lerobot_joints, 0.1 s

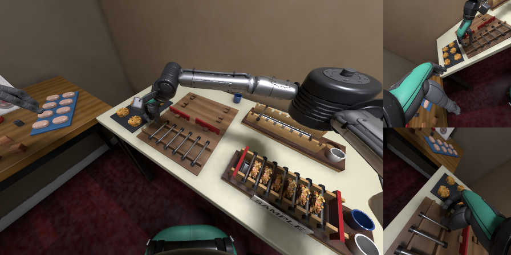R joints 96 14 -92 88 74 -53 24, 509 136 70, 1 0 -100, 57 82 1, 17, tips 15 31 125, 24 63 125, 7 63 126, -10 40 66, -21 39 60. L joints 70 124 -48 126 125 -60 -20, 346 395 220, 0 -1 -100, -90 43 0, 96, tips 15 12 123, 21 -106 124, 4 -106 125, -13 -107 122, -28 -104 102. Torso joints 233. Base. Camera 144 -2 423, 67 -2 -74, -3 -100 0
{"right_j1.pos": 96.0, "right_j2.pos": 14.4, "right_j3.pos": -92.0, "right_j4.pos": 88.0, "right_j5.pos": 73.8, "right_j6.pos": -52.6, "right_j7.pos": 23.9, "right_grip.pos": 18, "right_thumb_x.pos": 15.0, "right_thumb_y.pos": 30.9, "right_thumb_z.pos": 124.6, "right_index_x.pos": 24.2, "right_index_y.pos": 63.3, "right_index_z.pos": 125.3, "right_middle_x.pos": 6.9, "right_middle_y.pos": 63.2, "right_middle_z.pos": 125.8, "right_ring_x.pos": -10.0, "right_ring_y.pos": 40.1, "right_ring_z.pos": 65.7, "right_little_x.pos": -21.4, "right_little_y.pos": 39.0, "right_little_z.pos": 59.7, "left_j1.pos": 69.9, "left_j2.pos": 123.5, "left_j3.pos": -48.3, "left_j4.pos": 125.7, "left_j5.pos": 124.6, "left_j6.pos": -59.8, "left_j7.pos": -19.6, "left_grip.pos": 100, "left_thumb_x.pos": 15.1, "left_thumb_y.pos": 12.0, "left_thumb_z.pos": 123.1, "left_index_x.pos": 21.1, "left_index_y.pos": -105.7, "left_index_z.pos": 124.2, "left_middle_x.pos": 4.0, "left_middle_y.pos": -106.2, "left_middle_z.pos": 125.3, "left_ring_x.pos": -12.5, "left_ring_y.pos": -106.9, "left_ring_z.pos": 121.5, "left_little_x.pos": -28.1, "left_little_y.pos": -104.4, "left_little_z.pos": 102.2, "t1.pos": 233.0, "forward.pos": 0.0, "left.pos": 0.0, "turn_left.pos": 0.0}

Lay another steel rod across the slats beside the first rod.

{"right_j1.pos": 95.7, "right_j2.pos": 15.6, "right_j3.pos": -92.3, "right_j4.pos": 89.7, "right_j5.pos": 72.9, "right_j6.pos": -52.3, "right_j7.pos": 24.7, "right_grip.pos": 18, "right_thumb_x.pos": 15.1, "right_thumb_y.pos": 30.1, "right_thumb_z.pos": 124.5, "right_index_x.pos": 24.2, "right_index_y.pos": 63.3, "right_index_z.pos": 125.2, "right_middle_x.pos": 6.9, "right_middle_y.pos": 63.3, "right_middle_z.pos": 125.8, "right_ring_x.pos": -10.0, "right_ring_y.pos": 40.0, "right_ring_z.pos": 65.7, "right_little_x.pos": -20.7, "right_little_y.pos": 39.1, "right_little_z.pos": 59.1, "left_j1.pos": 69.9, "left_j2.pos": 123.5, "left_j3.pos": -48.3, "left_j4.pos": 125.7, "left_j5.pos": 124.6, "left_j6.pos": -59.8, "left_j7.pos": -19.6, "left_grip.pos": 100, "left_thumb_x.pos": 15.1, "left_thumb_y.pos": 12.0, "left_thumb_z.pos": 123.1, "left_index_x.pos": 21.1, "left_index_y.pos": -105.7, "left_index_z.pos": 124.2, "left_middle_x.pos": 4.0, "left_middle_y.pos": -106.2, "left_middle_z.pos": 125.3, "left_ring_x.pos": -12.5, "left_ring_y.pos": -106.9, "left_ring_z.pos": 121.5, "left_little_x.pos": -28.1, "left_little_y.pos": -104.4, "left_little_z.pos": 102.2, "t1.pos": 233.0, "forward.pos": 0.0, "left.pos": -0.1, "turn_left.pos": 0.0}
